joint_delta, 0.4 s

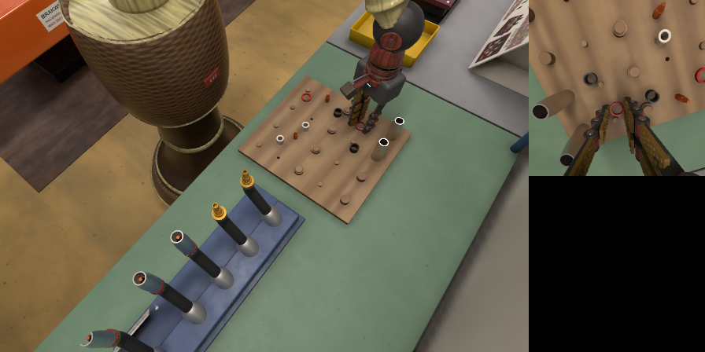R joints -8 29 38 82 0 32 -60, 611 86 20, 0 0 -100, -93 36 0, 25. Torso joints 266. Camera 719 -423 711, -29 33 -90, 82 58 -5

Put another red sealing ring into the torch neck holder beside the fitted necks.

R508466494521500519492495
